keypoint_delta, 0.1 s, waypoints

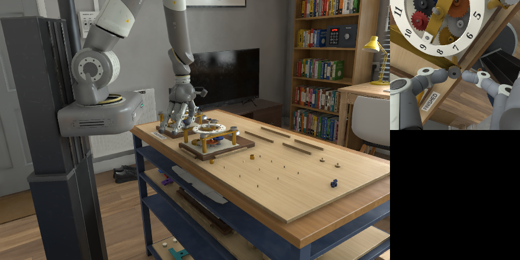R -58 351 1197, 0 100 0, -49 0 -87, 24, tips 0 -25 158, 30 125 157, 0 23 160, -30 123 158. Base. Camera 461, -1 30 95, 100 5 0

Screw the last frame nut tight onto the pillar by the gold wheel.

R500500500495500492504501509t500504500i500500500m500495500r500501499 B500500500
